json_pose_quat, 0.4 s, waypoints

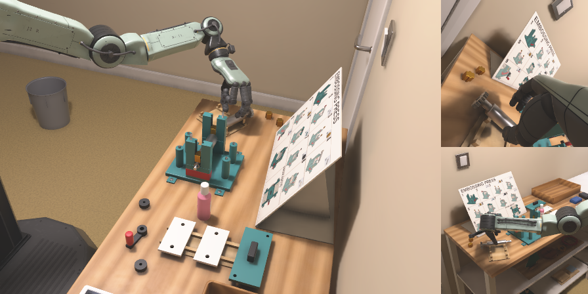R 665 417 68, 4 -29 -95, 87 -47 18, 46, tips 20 24 149, 31 88 150, 8 89 150, -14 49 80. Camera 938 -666 774, -22 76 -61, 95 31 5
{"arm": {"position": [0.665, 0.417, 0.068], "rotation": [0.138, 0.855, 0.497, -0.059], "gripper": 0.046, "thumb": [0.020, 0.024, 0.149], "index": [0.031, 0.088, 0.150], "middle": [0.008, 0.089, 0.150], "ring": [-0.014, 0.049, 0.080]}}

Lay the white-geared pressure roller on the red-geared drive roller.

{"arm": {"position": [0.665, 0.413, 0.033], "rotation": [0.134, 0.857, 0.493, -0.061], "thumb": [0.019, 0.024, 0.149]}}
